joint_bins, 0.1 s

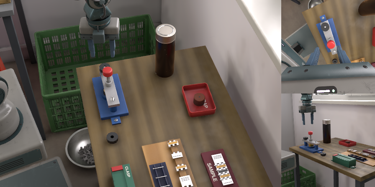R joints -25 4 -24 124 3 52 117, 426 16 196, 1 0 -100, 89 -46 1, 49. Torso joints 431. Base. Camera 102 -978 1180, 27 60 -75, 90 -43 -2

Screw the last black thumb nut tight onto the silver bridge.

136 125 125 131 127 128 78 113 128 128 128 128
